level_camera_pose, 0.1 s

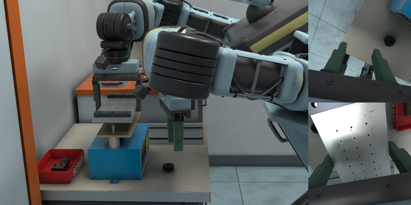R -105 326 1121, -1 100 0, -100 -1 10, 96. L 36 376 980, 0 100 1, -21 -1 98, 47. Base. Camera 1290, -1 27 96, 100 4 0
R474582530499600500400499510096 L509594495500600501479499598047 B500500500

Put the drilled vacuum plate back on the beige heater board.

R474582530499600500400499510086
